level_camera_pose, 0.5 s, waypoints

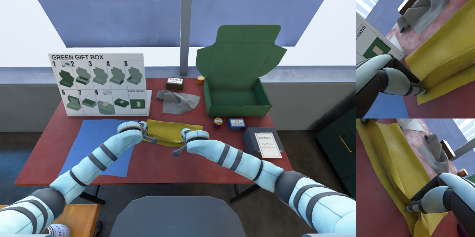R 34 650 335, 0 100 0, -22 0 98, 0, tips 13 35 106, 13 46 106, 5 37 56. L -151 649 371, 1 100 0, 1 0 -100, 0, tips 12 -33 106, 14 -44 106, 5 -37 56. Base. Head 0 52. Camera 1464, 0 81 58, 100 0 0
R508663334500600500478500598000t500500500i500500500m500500500 L462662343501600500501500400000t500500500i500500500m500500500 B500500500 E500500

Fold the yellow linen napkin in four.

R509657336500600499478501598000t501516494i503482493m500501497 L462657344501600499500499400000t502482495i503515494m500499497
